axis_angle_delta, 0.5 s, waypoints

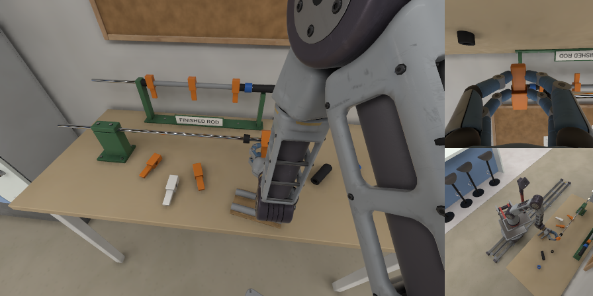R 762 326 107, 90 37 -26, -38 93 0, 17, tips 19 -16 144, 18 16 144, -18 21 145, -18 -20 146. Base. Head 30 44. Camera 292 230 561, 63 35 -69, 49 -87 0

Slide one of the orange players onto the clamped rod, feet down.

position: -0.5 1.2 0.0; gripper: 0.2; thumb: 0.0 3.5 -2.3; index: 0.0 -4.8 -3.7; middle: 0.0 -5.2 -4.0; ring: 0.0 5.3 -4.2
base: 0.0 0.0 0.0
